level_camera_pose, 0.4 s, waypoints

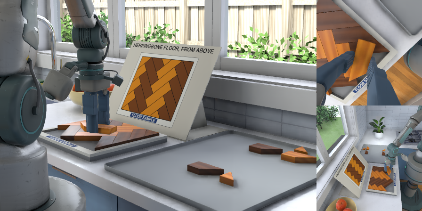R -177 313 1240, 0 100 0, -43 0 -90, 39. Base. Camera 379, 0 20 98, 100 1 0
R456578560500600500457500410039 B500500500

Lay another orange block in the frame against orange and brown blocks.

R447580564499600499493499400035
